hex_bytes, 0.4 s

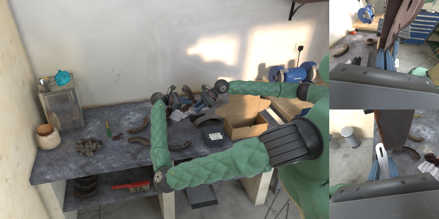R 158 937 1362, -74 66 -14, -33 -17 93, 23. L 121 885 1371, 91 28 30, 26 16 -95, 3. Base. Camera 1209, -2 57 82, 100 4 0

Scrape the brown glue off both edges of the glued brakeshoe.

7C48179AC7F09557F6FEC7FB7FF7FC800800800FFF8008007FE
